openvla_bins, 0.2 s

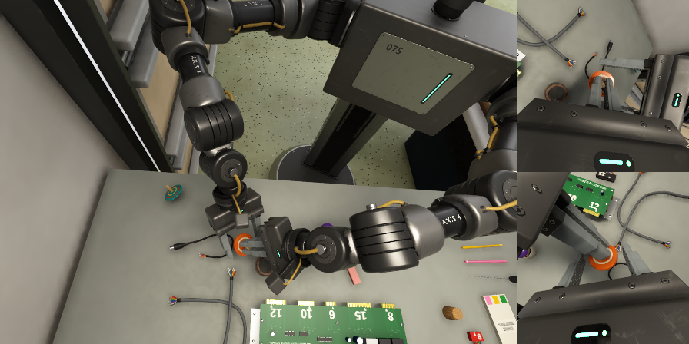R -33 164 574, 16 86 49, -84 38 -39, 68. L -24 166 554, -72 19 67, -33 -94 -9, 7. Camera 724, 9 -43 -90

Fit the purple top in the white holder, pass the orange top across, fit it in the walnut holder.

125 113 120 128 128 128 158 128 128 128 128 128 128 1
